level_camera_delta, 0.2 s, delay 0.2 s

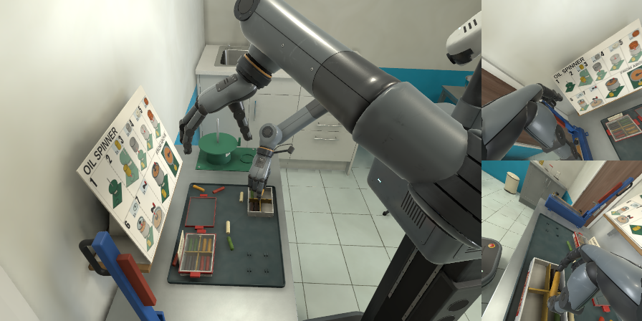R 98 784 876, -2 100 -4, -42 -4 -91, 33, tips 17 11 124, 26 77 125, 6 44 73, -13 40 65. L -35 322 516, 0 100 0, 98 0 18, 96, tips 17 13 122, 29 -106 123, 6 -107 125, -18 -107 121. Camera 859, 2 59 81, 100 -3 0

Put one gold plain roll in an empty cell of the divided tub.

R514511538501473499498t500502500i500500500m500500501r500500501 L500500500
